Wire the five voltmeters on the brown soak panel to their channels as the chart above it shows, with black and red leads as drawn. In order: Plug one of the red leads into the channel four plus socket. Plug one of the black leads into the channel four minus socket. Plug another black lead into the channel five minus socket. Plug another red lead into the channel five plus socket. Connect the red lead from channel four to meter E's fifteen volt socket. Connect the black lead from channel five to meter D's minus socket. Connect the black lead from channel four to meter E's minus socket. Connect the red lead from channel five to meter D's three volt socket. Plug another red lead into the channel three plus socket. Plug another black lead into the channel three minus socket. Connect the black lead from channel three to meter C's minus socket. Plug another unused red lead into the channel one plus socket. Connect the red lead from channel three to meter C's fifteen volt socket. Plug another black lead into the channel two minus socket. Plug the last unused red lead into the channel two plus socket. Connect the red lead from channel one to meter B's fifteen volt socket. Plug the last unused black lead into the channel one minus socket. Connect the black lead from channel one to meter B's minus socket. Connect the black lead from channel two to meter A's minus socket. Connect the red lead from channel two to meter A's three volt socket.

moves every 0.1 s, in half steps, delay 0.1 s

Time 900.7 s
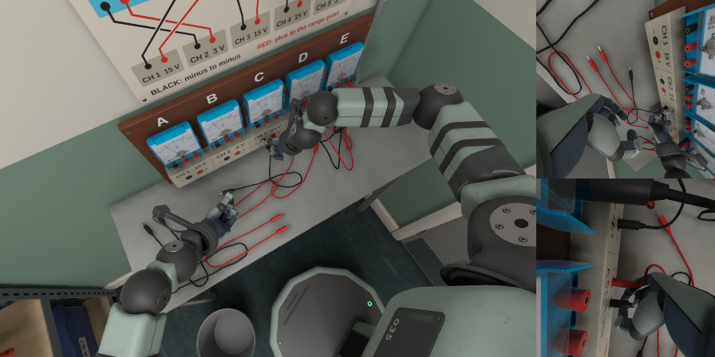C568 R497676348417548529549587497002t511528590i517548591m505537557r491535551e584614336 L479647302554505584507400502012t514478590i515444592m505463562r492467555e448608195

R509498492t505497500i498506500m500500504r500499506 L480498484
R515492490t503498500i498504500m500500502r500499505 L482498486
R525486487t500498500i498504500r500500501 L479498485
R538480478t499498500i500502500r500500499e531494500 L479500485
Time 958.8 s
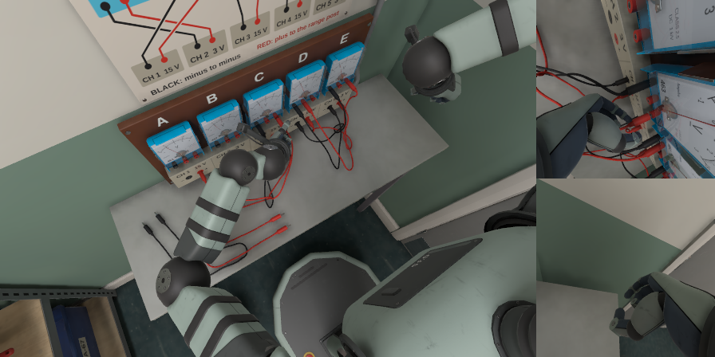C568 R590629356500594534600500499012t514523590i514557591m505536562r492534555e599538325 L511653350541514590515402509010t513477604i513445606m505464562r492466556e462628254

Lt500496500i501506500
Lt500496500i501506500
Lt500496500i501506500
Lt500496500i501506499
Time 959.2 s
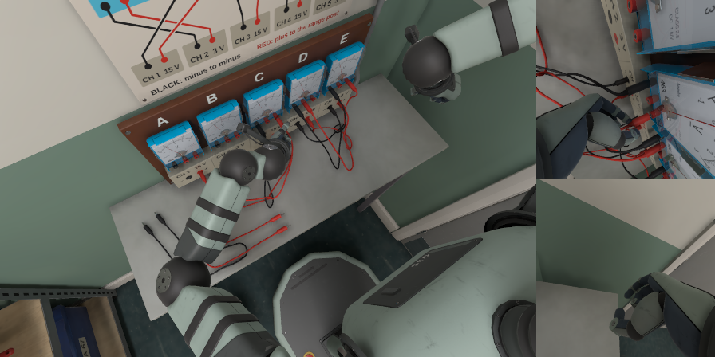C568 R590629357500594534600500499012t514523590i514557591m505536562r492534555e599538325 L511653350541514590515402509001t513472604i514452606m505464562r492466556e462628254

Lt500496500i501507499
Lt500496500i500501499
L498498504t500498500i500501500
L494498509t501489496i502512495m500500499r500500499
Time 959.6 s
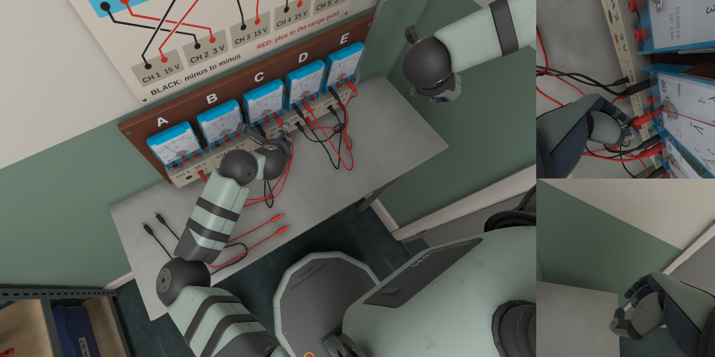C568 R590629357500594534600500499012t514523590i514557591m505536562r492534555e599538325 L511654350541514590515402509000t512468605i514455606m505464562r492466556e462628254

L490496511t503479490i505524488m500500497r500500497
L490496511t505471484i507531481
Lt505474486i506528483m500500497
Lm500500497r500500498
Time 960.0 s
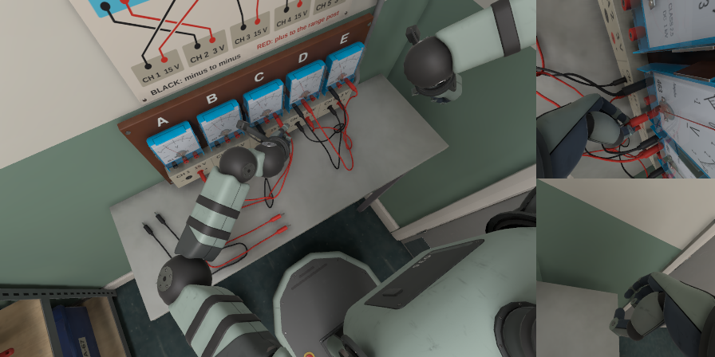C568 R591629356500594534600500499012t514523590i514557591m505536562r492534555e599538325 L511654352541515590515402509000t509462602i514460604m505463560r492466553e463627255

Lr500500498
Lm500500497r500500498
L490494504r500500498
Lm500500497r500500498e503504501
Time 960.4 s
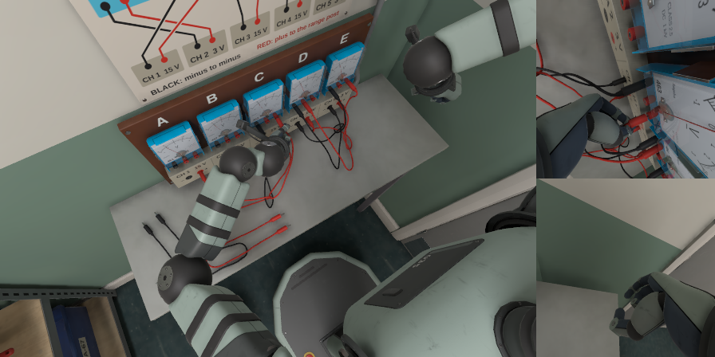C568 R591629356500594534600500499012t514523590i514557591m505536562r492534555e599538325 L511654352541515590515402510000t507461601i514460604m505463556r492466551e463627256

Lr500499498
Lr500499498
Lm500499499
Lm500499499r500499499
L490492506r500499499
L486492511r500499499
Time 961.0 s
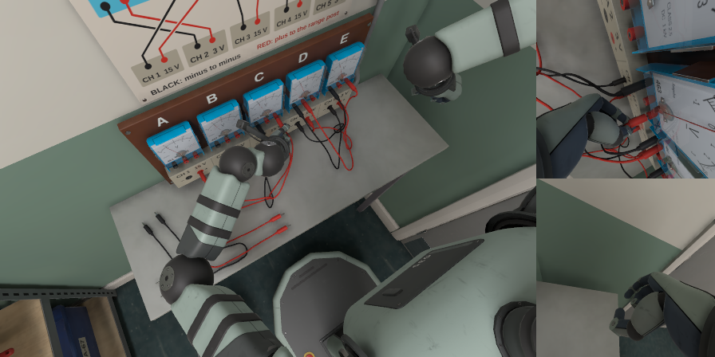C568 R591629356500594534600500499012t514523590i514557591m505536562r492534555e599538325 L511654352541515590515402510000t507461601i514460604m505463553r492465548e463628256

L482492516
L478490521
L476490522t509479489
L480488520
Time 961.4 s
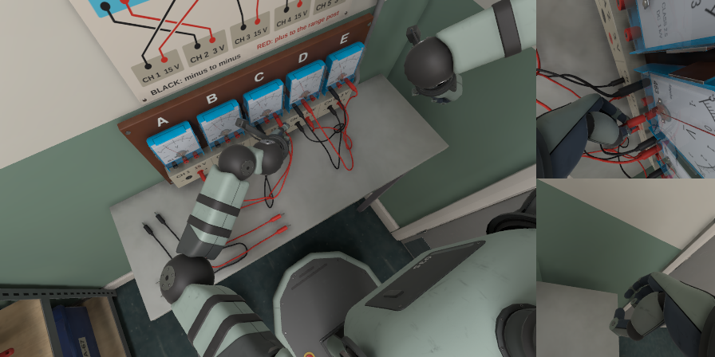C568 R591629356500594534600500499012t514523590i514557591m505536562r492534555e599538325 L511654353542515590515402510000t506460601i514460604m505462553r492464547e464627256

hold
L481492519
L480492517
L479492516
